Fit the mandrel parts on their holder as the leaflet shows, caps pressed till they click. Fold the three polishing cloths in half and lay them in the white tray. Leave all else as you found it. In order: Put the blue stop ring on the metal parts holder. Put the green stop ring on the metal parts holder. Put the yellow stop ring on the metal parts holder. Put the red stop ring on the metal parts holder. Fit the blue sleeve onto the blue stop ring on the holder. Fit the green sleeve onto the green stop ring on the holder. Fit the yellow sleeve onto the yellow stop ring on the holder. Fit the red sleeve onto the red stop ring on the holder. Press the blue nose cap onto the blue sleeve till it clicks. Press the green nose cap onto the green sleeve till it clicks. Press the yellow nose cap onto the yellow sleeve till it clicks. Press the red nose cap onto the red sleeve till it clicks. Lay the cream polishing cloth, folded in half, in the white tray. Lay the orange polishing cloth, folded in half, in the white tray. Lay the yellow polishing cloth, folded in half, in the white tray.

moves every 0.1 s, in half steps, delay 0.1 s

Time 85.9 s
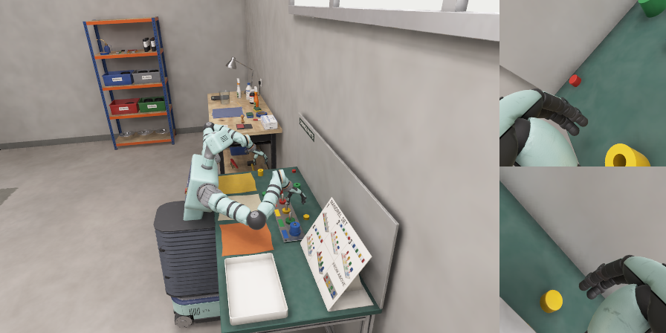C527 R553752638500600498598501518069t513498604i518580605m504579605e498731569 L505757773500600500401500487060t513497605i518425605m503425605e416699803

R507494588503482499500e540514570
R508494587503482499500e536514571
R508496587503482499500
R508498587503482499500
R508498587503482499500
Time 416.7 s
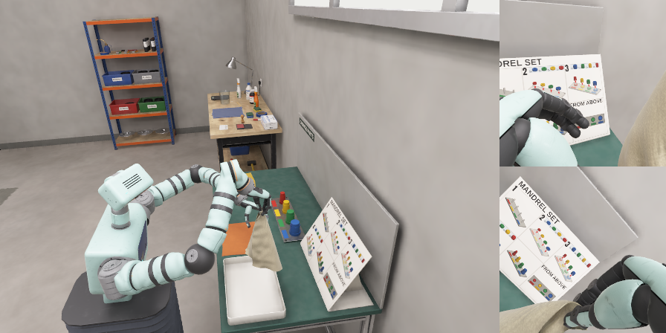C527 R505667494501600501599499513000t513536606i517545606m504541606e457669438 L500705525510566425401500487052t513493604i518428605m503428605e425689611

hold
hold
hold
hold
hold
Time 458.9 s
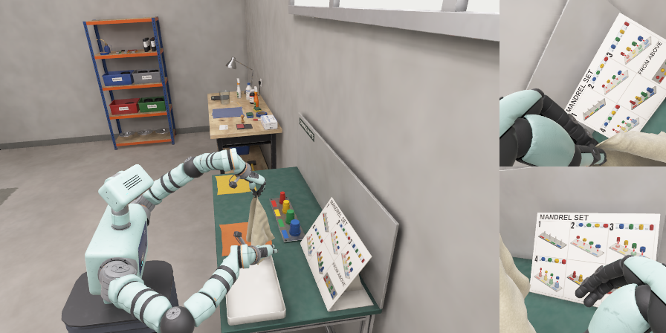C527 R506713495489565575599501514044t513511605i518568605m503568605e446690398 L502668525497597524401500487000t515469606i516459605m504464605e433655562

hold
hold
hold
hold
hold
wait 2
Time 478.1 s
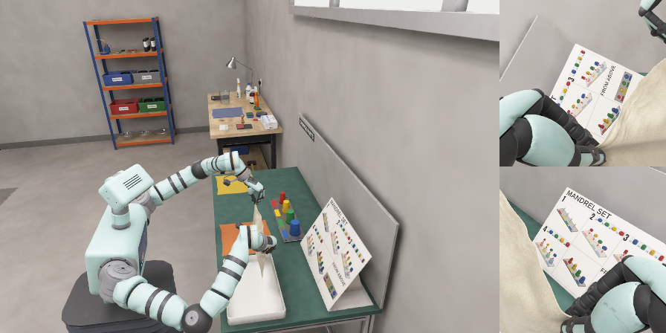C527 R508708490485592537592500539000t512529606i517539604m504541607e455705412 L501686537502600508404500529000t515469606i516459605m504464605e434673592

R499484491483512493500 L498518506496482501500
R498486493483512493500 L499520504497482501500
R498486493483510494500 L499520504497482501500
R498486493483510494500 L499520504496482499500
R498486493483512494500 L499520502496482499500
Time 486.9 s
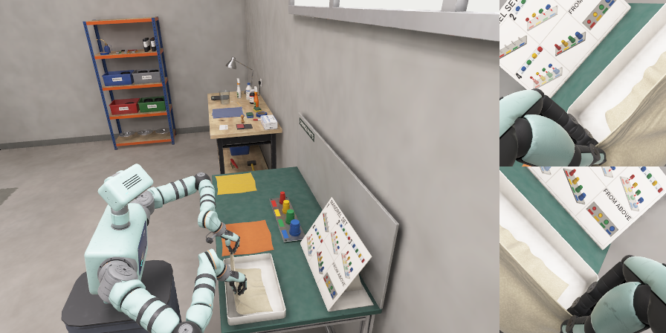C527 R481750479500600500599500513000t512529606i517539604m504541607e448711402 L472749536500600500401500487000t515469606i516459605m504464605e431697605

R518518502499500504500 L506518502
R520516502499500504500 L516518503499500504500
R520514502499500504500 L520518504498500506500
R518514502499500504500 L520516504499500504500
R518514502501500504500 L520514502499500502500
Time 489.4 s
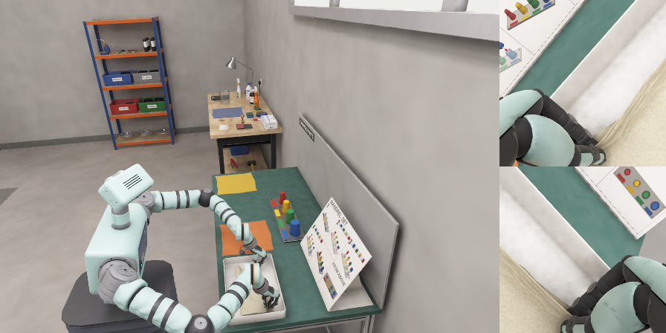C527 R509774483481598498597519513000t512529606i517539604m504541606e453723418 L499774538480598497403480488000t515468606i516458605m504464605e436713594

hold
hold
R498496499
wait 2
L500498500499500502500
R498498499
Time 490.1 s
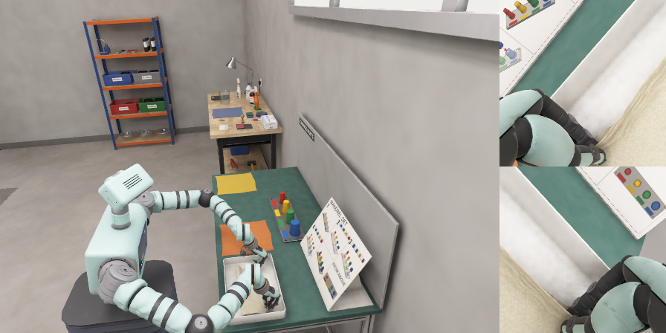C527 R510774483481598498597519513000t512529606i517539604m504541606e453723418 L499774539480598498403480488000t515468606i516458605m504464605e436713593

R500500500 L502500501499498504500
R500500500497500501500 L504500501498498506500
R500500500 L503498503499500504500
L501498503499500502500
L499498502
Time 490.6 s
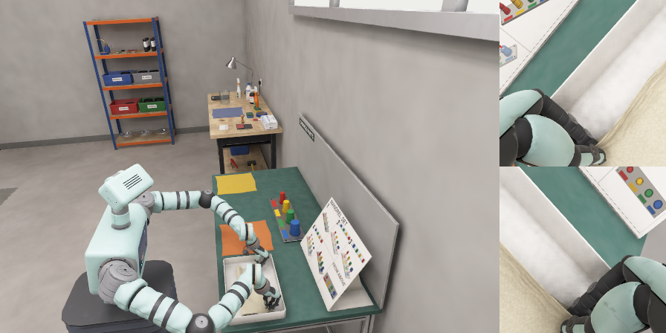C527 R510775483480598497597520513000t512529606i517539604m504541606e453723419 L500775539476597497404476487000t515468606i516458605m504464605e437714591

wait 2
Rt502515495i500493497m500494497 Lm500501499
Rt501509497i501500499m500500498 Lt498492497i501503499m500495500
Rt501501498i501509501m500509499 Lt498501498i502494500m499487501
Rt500497499i501513501m500513500 Lt497507499i502489500m500486501
Rt500495499i500514500m500512499 Lt497508499i501488499m500486500
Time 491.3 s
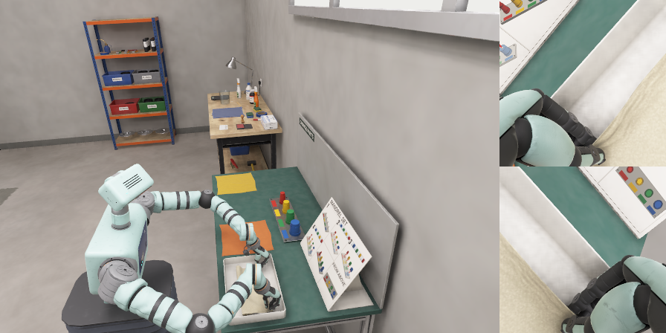C527 R510775483480598497597520513001t513530605i518543605m503545605e453724419 L501775539476597497404476487000t514468605i517455606m503456605e437714591

Ri500509500m500507500 Lm500492500
Ri500504500 Lt500503500i500496500m500496500
hold
Li500501500
Li500501500
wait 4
R498492499501500498500 L499492504
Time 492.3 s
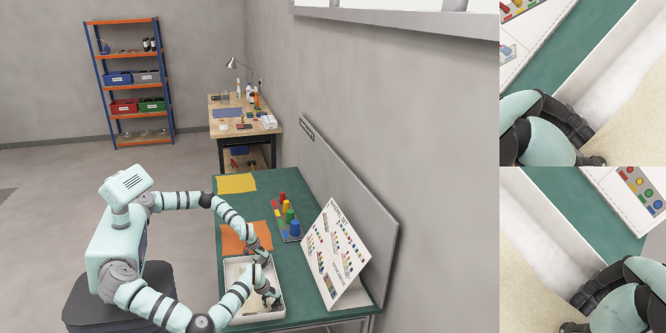C527 R510775483480598497597520513017t513525604i518554605m503554605e453724419 L501775539476597497404476487017t513476604i518446605m503446605e437714591

R497486495502500494500 L498486508501500496500
R497480491502500492500 L499480510502500494500
R497474491502500492500 L498476512500502494500
R497468495 L497470510500500494500
R497464495499500496500 L496464507502500494500
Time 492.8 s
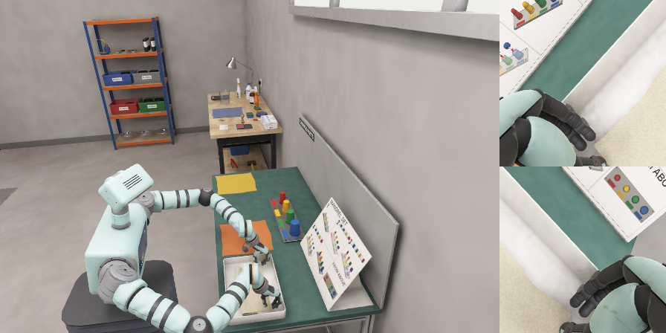C527 R510771481485599498598515513017t513525604i518554605m503554605e452722416 L501771541480598497403480487017t513476604i518446605m503446605e436712594

R495464496 L494462504502500494500
R494462498501500498500 L492462504500500494500
R497462497501500498500 L493462502500500494500
R494464498501500498500 L495462503501500496500
R494462498501500498500 L495462503501500496500
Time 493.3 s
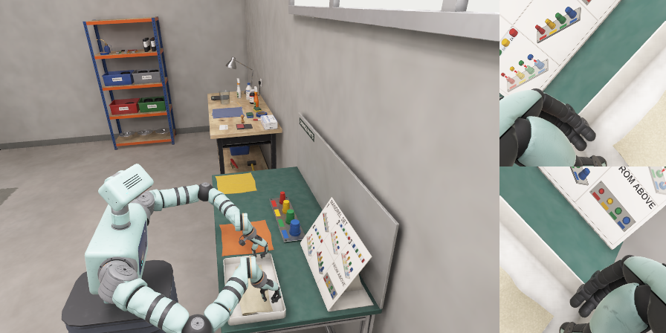C527 R510761480488599499598512513017t513525604i518554605m503554605e453718413 L500761543486599498402485487017t513476604i518446605m503446605e435707598

R497462497501500498500 L494464504501500496500
R497466497501500498500 L494466504501500496500
R494472498 L494470500499500496500
R494478498501500498500 L496478501
R498482499 L497484503501500498500
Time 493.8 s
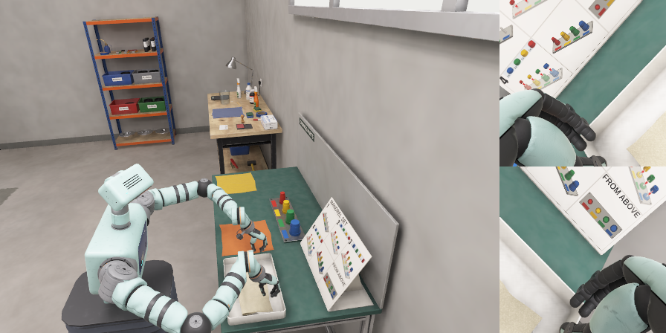C527 R509753479490599499599510513017t513525604i518554605m503554605e453714412 L499753543489599498401489487017t513476604i518446605m503446605e434703600

R498490499 L497488501
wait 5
L498498499
hold
hold
hold
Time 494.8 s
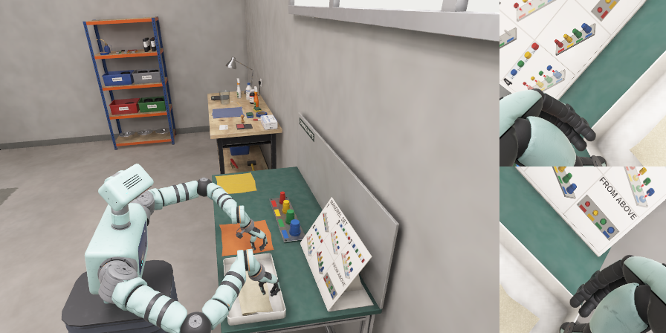C527 R509752479490600499599510513017t513525604i518554605m503554605e453713411 L499752543490599499401490487017t513476604i518446605m503446605e434702600

B500503500
B500510500
B500521499
R497494510498500499500 B500532499
R496494511 B500542500
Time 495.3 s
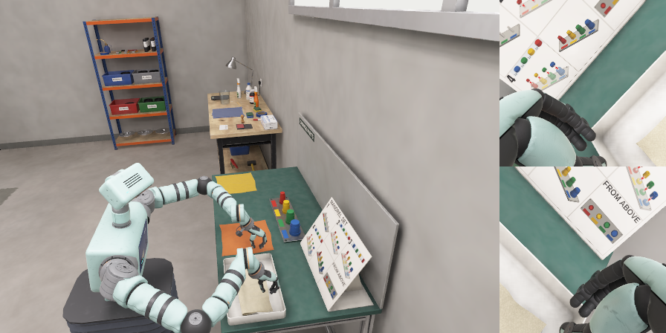C527 R508752484490600500599510513017t513525604i518554605m503554605e452713416 L499752548490599499401490487017t513476604i518446605m503446605e433702605

B500550500
B501556499
B501561499
B500565499
B500566499
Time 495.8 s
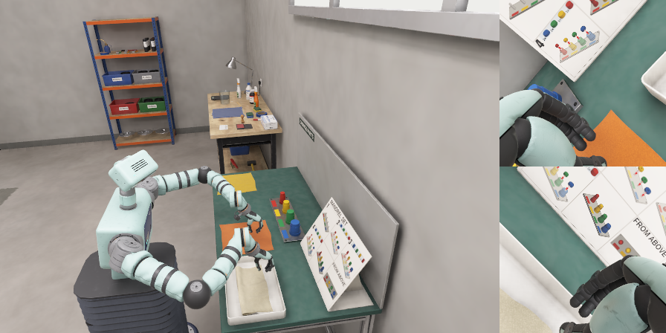C527 R504752514490600499599510513017t513525604i518554605m503554605e449713444 L495752578490599499401490487017t513476604i518446605m503446605e430702632

B500565499
B500562499
B500557500
B501550500
B501542499
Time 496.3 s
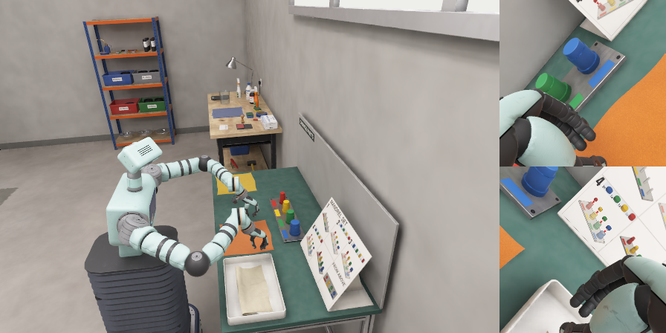C527 R499752548490600499599510512017t513525604i518554605m503554605e443713477 L490752613490599498401490488017t513476604i518446605m503446605e426702666

B500532499
B500521500
B500510500
hold
hold
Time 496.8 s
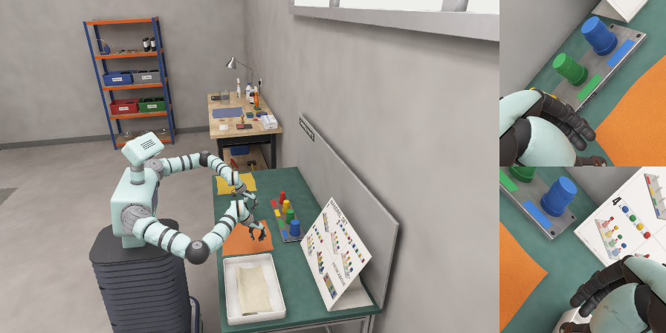C527 R498752560490600499599510512017t513525604i518554605m503554605e441713492 L489752625490599498401490488017t513476604i518446605m503446605e424702681

hold
hold
hold
R494502506t500495500i500504500m500505500 L492502504t500504500i500495500m500495500
R489508507501500498500t500489500i500510500m500510500 L491508501501500498500t500510500i500490500m500490500
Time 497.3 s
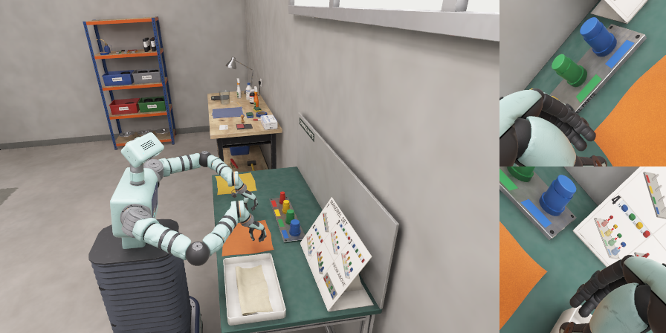C527 R498752560490600499599510512017t513525604i518554605m503554605e442713492 L489752624490599499401490488017t513476604i518446605m503446605e424702681

R487516508501500496500t500485500i500515500m500515500 L487516500501500496500t500515500i500485500m500485500
R484522512501500496500t500482500i500518500m500517500 L485522501499500496500t500518500i500483500m500483500
R480526517499500496500t500485500i500515500m500515500 L482528505499500496500t500516500i500485500m500485500
R479530520500500494500 L477532505502500494500
R476530522502498494500 L477534507502498494500
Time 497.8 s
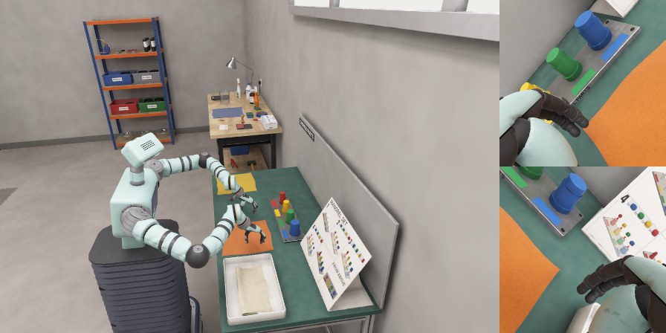C527 R494758563494600499599506512058t512504604i518575605m503575606e441716493 L486758625493600499401493488058t513496605i518425605m503425605e422705684

R477530520502498494500 L479532506500498494500
R477532518500500494500 L478532503500500494500
R477532518500500494500 L478532503502500494500
R477532520 L480532504502500494500
R479530519501500496500 L480532504500500494500
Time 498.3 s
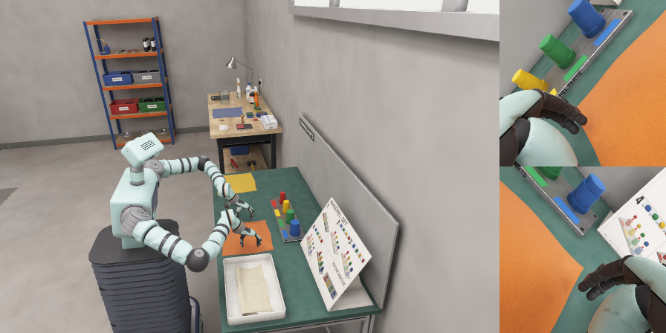C527 R489768569499600500599501513064t512502604i518577605m503578605e440723495 L480768626499600500401499487064t513499605i518423605m503423605e419711687

R483530513501500496500 L484530503
R489526507 L491526501
R495522503501500498500 L496520501
R497516501 L498514499
hold
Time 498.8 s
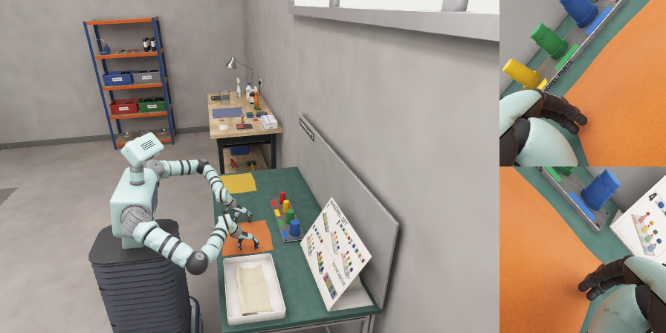C527 R486776572501600500599499513064t512502604i518577605m503578605e438729497 L478776627502600500401502487064t513499605i518423605m503423605e417717688

hold
hold
R498500499 L498498499
R498504499 L498502499
R498504499 L498506499
R498504499 L498506499
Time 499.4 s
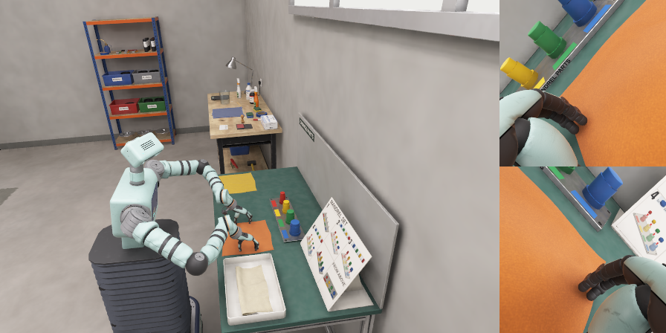C527 R486777572502600500599498513064t512502604i518577605m503578605e438730497 L478777627501600500401501487064t513499605i518423605m503423605e417718687

R498506499 L498504499
R498506499 L497506501t500499500
R498508499
Rt500499501
L500504500
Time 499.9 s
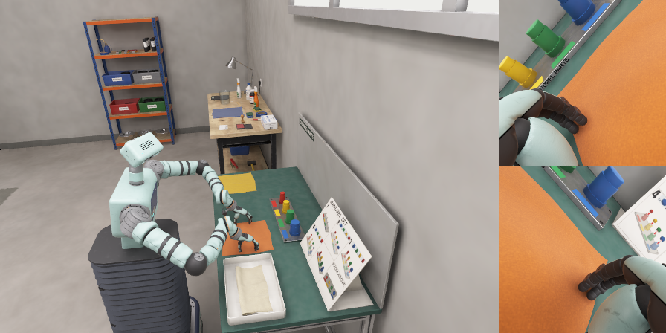C527 R486778572502600500599498513063t512502604i518577605m503578605e438731497 L478778627501600500401501487064t513499604i518423605m503422605e417718687

hold
Rt501498500
R498508499
hold
Lt501499500
hold
R496506499t501504500i500494500m500494500 Lt500493500i500507500m500506500
Rt500510500i500489500m500489500 Lt500488500i500512500m500511500
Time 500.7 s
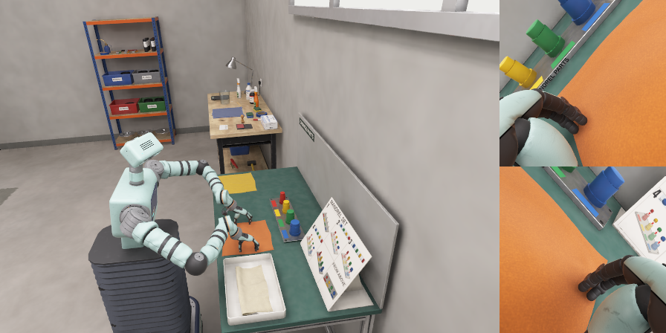C527 R486778572501600500599499513064t512501605i518577605m503577605e438731498 L478778627501600500401501487064t512500604i518423605m503422605e417718687

Rt500511500i500489500m500488500 L497506501t501491500i500505500m500503500
Rt501507500i500497500m500498500 Lt501476499i499511500m500508500
Rt501521498i500491499m500494499 L499504502t503464494i499518497m501513498
Rt503534494i499483497m500489498 Lt503461492i499520496m501515498
R503504499t503537492i499480496m501486498 L504506501t503465489i500518495m500514497
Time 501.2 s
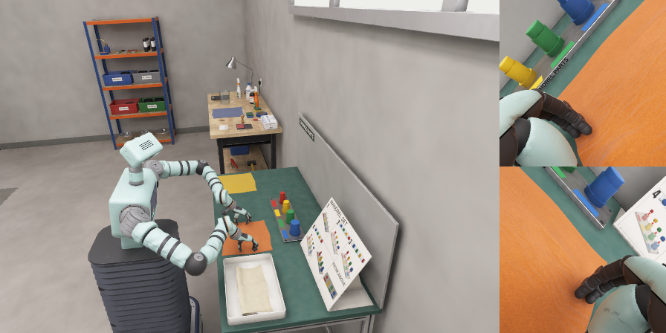C527 R486778572501600500599499513049t512506604i518564605m503571605e438731497 L477778627501600500401501487031t513481604i517442604m504433604e417718687

R504504499t504536490i499483495m501487498 Lt501485495i500510498m500512499
Rt502518494i500490497m500489498 L498502499t499501502i500502501m500509500
R496502501t500501501i500497500m500492500 L494504500t499509505i500498502m500506501
Rt499496503i500499501m500496501 Lt499509504m500505501
Rt499494503i500499501m500498501 Lt499508503i500497501
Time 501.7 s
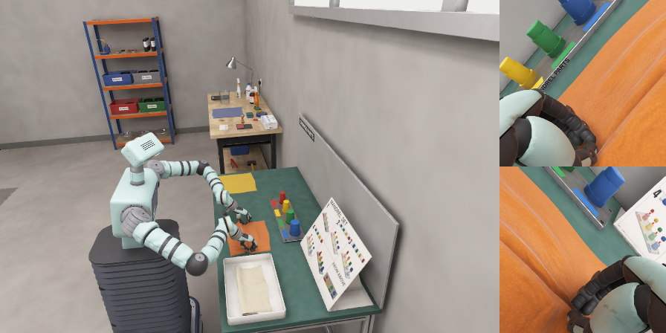C527 R487778572502600500599498513004t515536600i517550603m504555603e438731497 L479778627502600500401502487006t514464600i517451603m504440604e417719687

Rt499494503i500500501m500499501 Lt499506502i500497501
Rt499494502 Lt500505502i500497501m500505500
R496504499t499493502i501501501m500499501 Lt500505501i500497501
Rt499495502m500499501 Lt500505502
R496502499t500501500i500497500m500497500 Lt500506502i501497501
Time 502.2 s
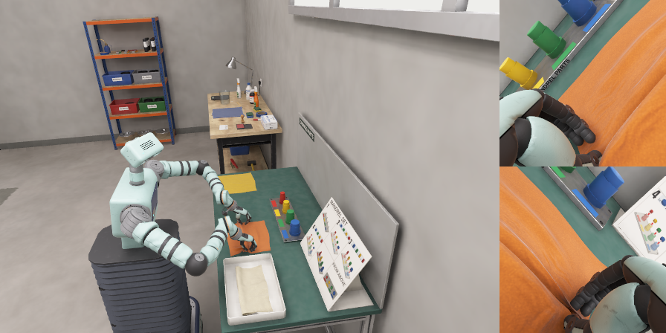C527 R487778572502600500599498513009t514531602i517550604m504555604e438731497 L479778627503600500401503487014t513470602i517448604m503440605e417719687

Rt501508498i500493498m500495499 Lm500504501
Rt501509497i499492498m500494499 Li500497501
Rm500494499
Rt500508497m500495499
Ri500492497
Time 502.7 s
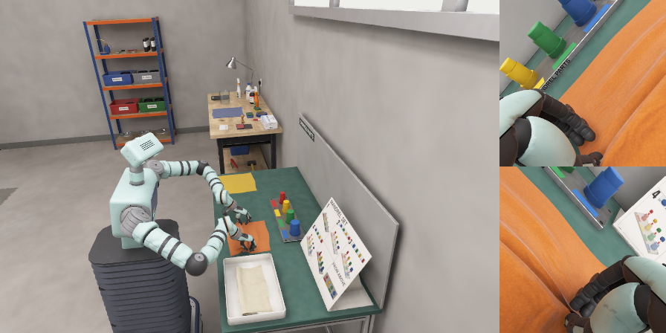C527 R486778572502600501599498513003t513534602i517548604m503550604e438731497 L479778627503600500401503487016t513472603i517446605m503440605e417719687

Rm500497499
Rt501508497 Lt500505501
hold
Rm500497499
Ri499492497
R496500499 L492506499
R498496499 L492500499
R497492501m500497499 L494494500501500504500
R497488501 L496486501500500506500
R497482501499500502500i500492498 L497476501
R498480499 L497472501499500502500t500503500i500497500m500500499
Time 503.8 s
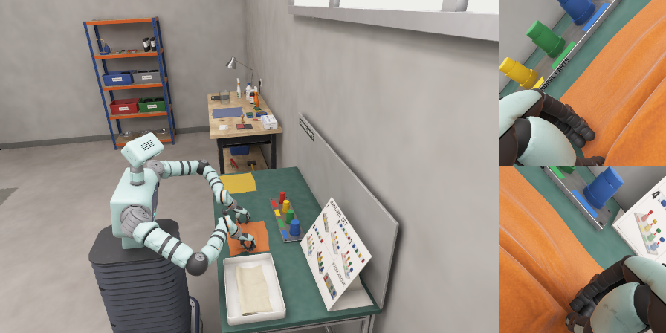C527 R486777572502600500599498513000t513535602i517547604m503548603e438730497 L478777627500600500401500487019t513476604i517445605m503443606e417717687

R498480499t501508498m500498500 L497472503499500502500t500508500i500492500m500494499
R497482501m500497500 L496476505t500510500i500490500m500491500
Rt501509497i500492496 L499486504
Rt501509497i500491497m501496499
Rt501510496
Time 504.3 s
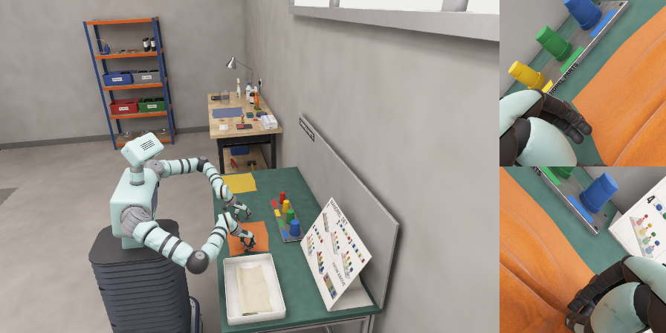C527 R486773572501600500599499513000t513535602i517546605m503548604e439728497 L478771628499600500401499487036t513485604i517436605m503436605e417714689

L498496499
R498496499i499491496m500496498
hold
R498488499i499491496 L497490501
R497480501 L497482503
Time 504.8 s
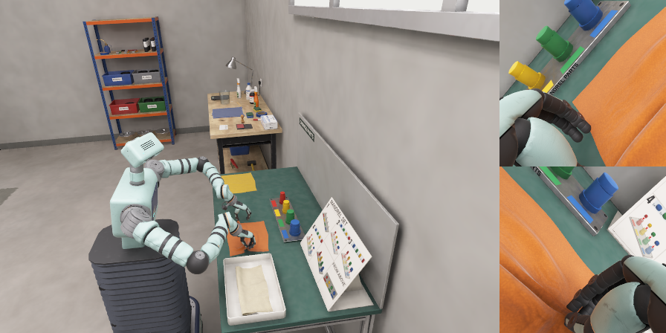C527 R486773572501600500599499513000t513535603i518546605m504548605e439728497 L478771628499600500401499487039t513486604i517435605m503435605e417714689

R497468501 L496470505
R497458501 L496462505
R497448501 L498452508
R497442501 L498448508
R499440504 L497446510501500498500
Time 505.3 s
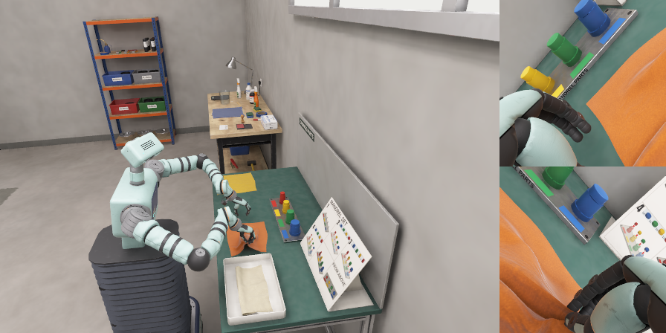C527 R486764572501600500599499513000t513535602i517546605m504548604e441724497 L478763629499600500401499487039t513487604i517435605m503435605e416709691

R499440504499500502500 L495446509
R497438501 L498444508
R497438501 L496444507
R499440504500498500500 L496446507494500498500
R499440504502496501500 L498450508486500498500
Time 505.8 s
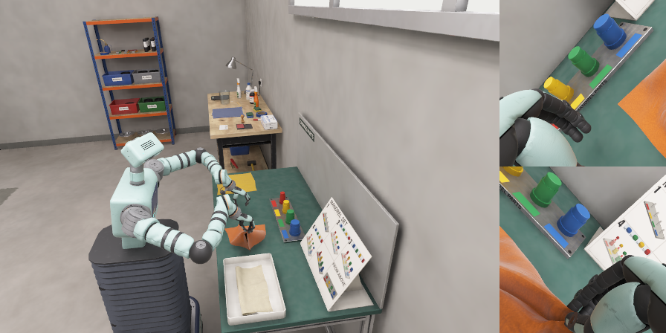C527 R486748573500600500599500513000t513535602i517546605m504548604e444715498 L477748632500600500401500487039t513487604i517435605m503435605e415700693

R497440503504496501500 L498454508482500498500
R496440505504496501500 L496454505478500497500
R496438505504494501500 L496454505476500496500
R496440505504494501500 L498456506476500496500
R496440505504494501500 L499458504476500496500
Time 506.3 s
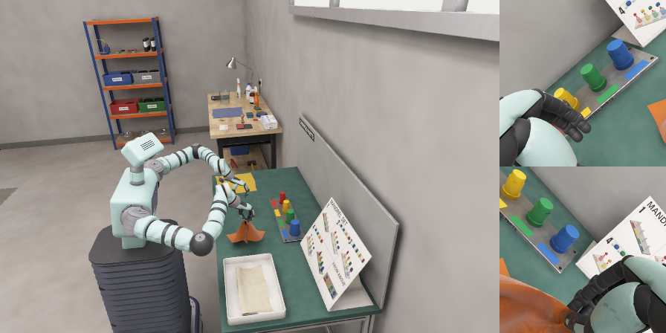C527 R486732575499600503599500517000t513535602i517546605m504548604e445706498 L477736633503598482401500487039t513487604i517435605m503435605e409696699

R499440504 L499458504478500497500
R499440504504496501500 L498460499478500497500
R496440505504494499500 L499464497476500496500
R496440505504494499500 L499468496476500496500
R497438503504494501500 L498472493476500496500
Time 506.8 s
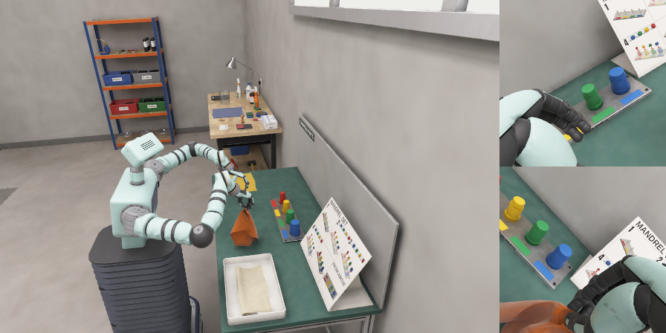C527 R486716576498600506598500522000t513535602i517546605m504548604e446696500 L477725633505592461401500487039t513487604i517435605m503435605e403695704

R497438503504494501500 L499478491476500496500
R497440503 L501482492476500496500
R497440503504496499500 L501484492476500496500
R497440503504494499500 L499486491476500496500
R497440501504494501500e501480515 L499490489478500495500
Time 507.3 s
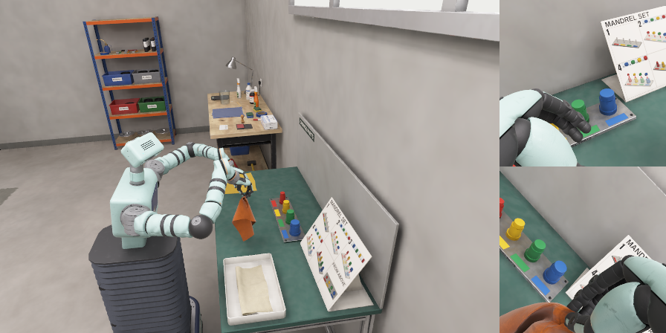C527 R486700578497600510596500527000t513535602i517546605m504548604e446687501 L478719630507580441401500487039t513487604i517435605m503435605e400697706

R497440501506494502500 L501490485478500495500
R497440501506494502500 L501492484476500496500
R498440499506494502500 L501494485476500496500
R498440499506494502500 L501494485476500496500
R498440499506494502500 L501494484476500496500
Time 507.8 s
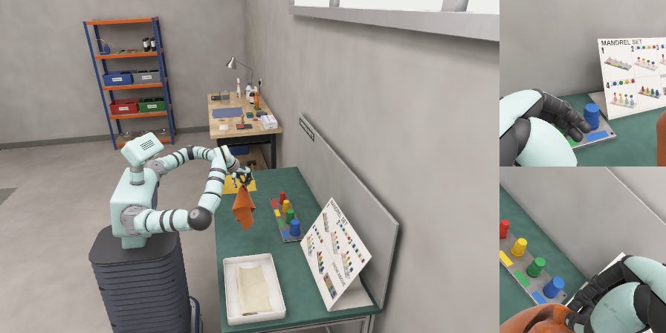C527 R486684579495599514595500532000t513535602i517546605m504547604e446680505 L479717627510565425401500487039t513487604i517435605m503435605e398702707

R496440499506494502500 L502494482476500496500
R496440499506494502500 L502494482476500496500
R498440499506494500500 L501494484476500496500
R498440499506494500500 L501494484478500497500
R496446499506496502500e498480525 L501496484480498498500
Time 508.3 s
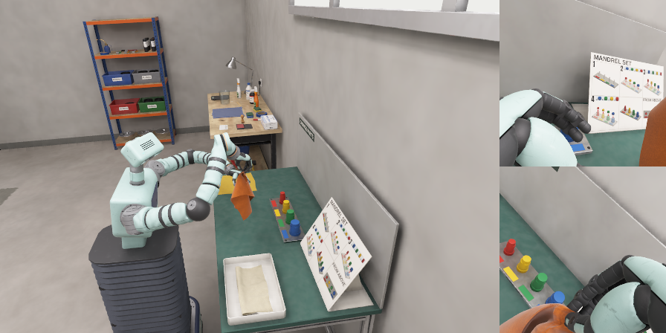C527 R486668579492598519592500538000t513535602i517546605m504547604e444671508 L480715622511546412401500487039t513487604i517435605m503435605e397710706

R496454499504496501500 L501496485482498496500
R498464499504496501500 L499496489486500498500
R498472499 L499496491490500497500
R496484499 L498498493494500498500
hold
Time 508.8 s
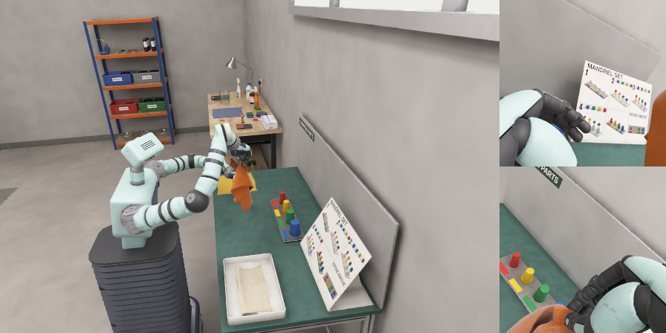C527 R486657579490597522591500542000t513535602i517546605m504547604e443666513 L480715619513533406401500487039t513487604i517435605m503435605e398716705

hold
hold
hold
hold
hold
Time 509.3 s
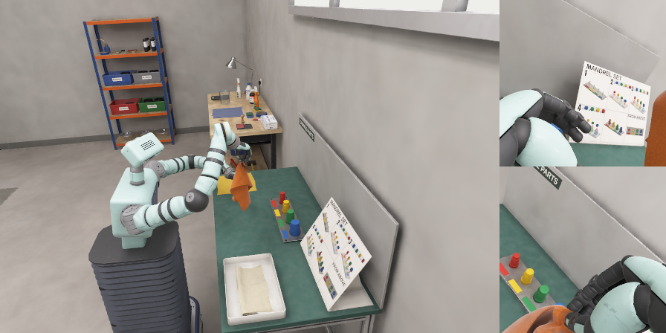C527 R486657579490597522591500542000t513535602i517546605m504547604e443666513 L480715618513532406401500487039t513487604i517435605m503435605e398717705

hold
hold
hold
hold
hold
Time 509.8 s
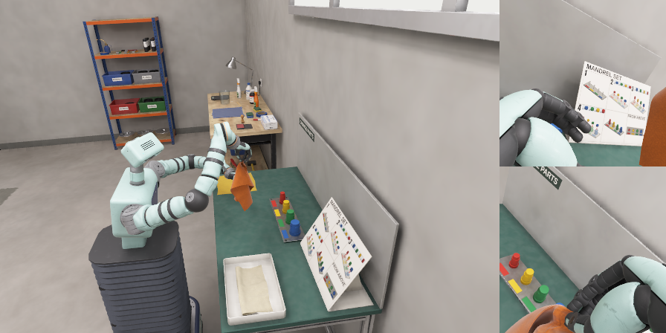C527 R486657579490597522591500541000t513535602i517546605m504547604e443666513 L480715618513532406401500487039t513487604i517435605m503435605e398717705

hold
R499498496 L497496497
hold
R497496497
hold
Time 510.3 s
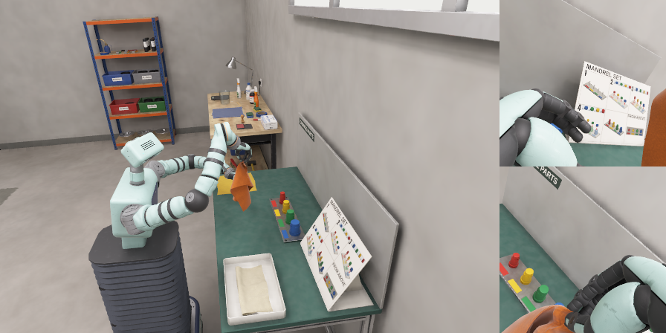C527 R486657579490597522591500541000t513535602i517546605m504547604e443666513 L480715618513532406401500487039t513487604i517435605m503435605e398717705

hold
hold
hold
hold
hold
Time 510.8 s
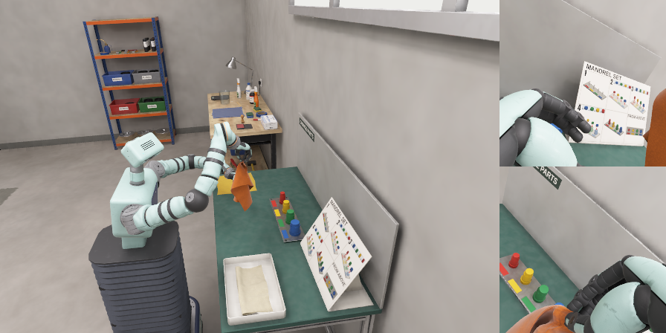C527 R486657579490597522591500541000t513535602i517546605m504547604e443666513 L480715618513532406401500487039t513487604i517435605m503435605e398717705

hold
hold
hold
hold
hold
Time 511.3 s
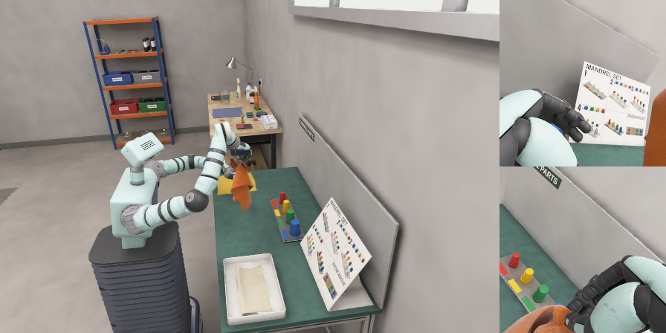C527 R486657579490597522591500541000t513535602i517546605m504547604e443666513 L480715618513532406401500487039t513487604i517435605m503435605e398717705

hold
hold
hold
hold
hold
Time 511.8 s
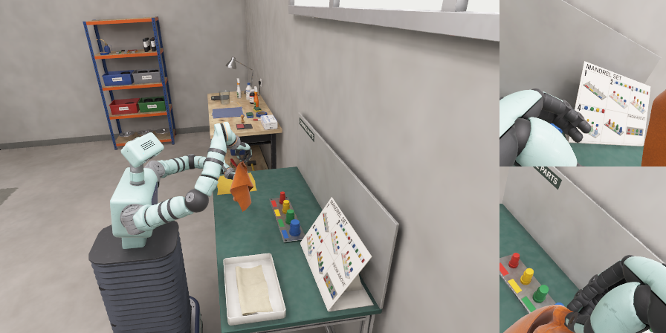C527 R486657579490597522591500541000t513535602i517546605m504547604e443666513 L480715618513532406401500487039t513487604i517435605m503435605e398717705

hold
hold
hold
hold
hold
